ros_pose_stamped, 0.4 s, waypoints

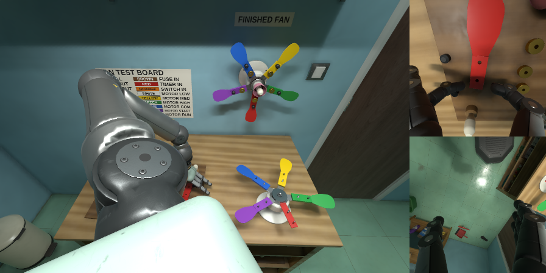R 521 -269 453, 0 0 -100, 0 100 0, 126, tips 0 -75 145, 23 74 147, 0 74 147, -23 74 147. L 227 536 37, 3 -2 -100, -77 64 -3, 42, tips 0 31 129, 23 -102 129, 0 -29 130, -23 -102 129. Base. Head 64 42. Camera 90 76 785, 32 66 -67, 90 -44 0
right_pose: {position: {x: 0.5215, y: -0.2695, z: 0.4530}, orientation: {x: 0.000, y: -1.000, z: 0.001, w: 0.001}}
right_gripper: {position: 0.1261}
right_thumb: {thumb_x: 0.0000, thumb_y: -0.0753, thumb_z: 0.1451}
right_index: {index_x: 0.0230, index_y: 0.0736, index_z: 0.1467}
right_middle: {middle_x: 0.0000, middle_y: 0.0736, middle_z: 0.1467}
right_ring: {ring_x: -0.0230, ring_y: 0.0736, ring_z: 0.1467}
left_pose: {position: {x: 0.2266, y: 0.5360, z: 0.0368}, orientation: {x: -0.426, y: 0.904, z: -0.015, w: 0.008}}
left_gripper: {position: 0.0417}
left_thumb: {thumb_x: 0.0000, thumb_y: 0.0307, thumb_z: 0.1288}
left_index: {index_x: 0.0230, index_y: -0.1023, index_z: 0.1294}
left_middle: {middle_x: 0.0000, middle_y: -0.0287, middle_z: 0.1302}
left_ring: {ring_x: -0.0230, ring_y: -0.1025, ring_z: 0.1293}
base: {forward: 0.0000, left: 0.0000, turn_left: 0.000}
head: {pan: 1.114, tilt: 0.739}

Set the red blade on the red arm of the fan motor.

right_pose: {position: {x: 0.5217, y: -0.2693, z: 0.4530}, orientation: {x: 0.000, y: -1.000, z: 0.000, w: 0.001}}
left_pose: {position: {x: 0.2294, y: 0.5329, z: 0.0056}, orientation: {x: -0.402, y: 0.916, z: -0.016, w: 0.012}}
left_gripper: {position: 0.0419}
left_thumb: {thumb_x: 0.0000, thumb_y: 0.0306, thumb_z: 0.1288}
left_index: {index_x: 0.0230, index_y: -0.1026, index_z: 0.1291}
left_middle: {middle_x: 0.0000, middle_y: -0.0290, middle_z: 0.1303}
left_ring: {ring_x: -0.0230, ring_y: -0.1016, ring_z: 0.1300}
